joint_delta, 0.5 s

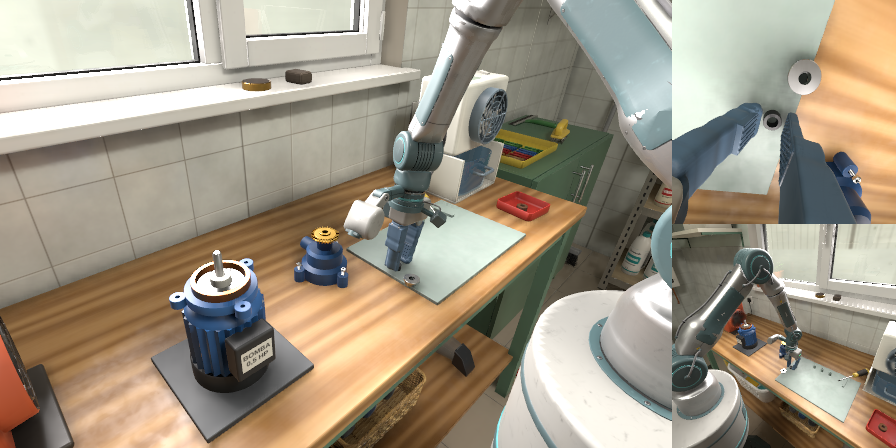R joints -9 44 116 18 23 -30, 495 108 30, -5 12 -99, -39 91 13, 26. Torso joints 271. Base. Camera -127 487 539, 81 -31 -50, -35 -94 3

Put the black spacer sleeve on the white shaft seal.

R501515495507491491474 B500500500
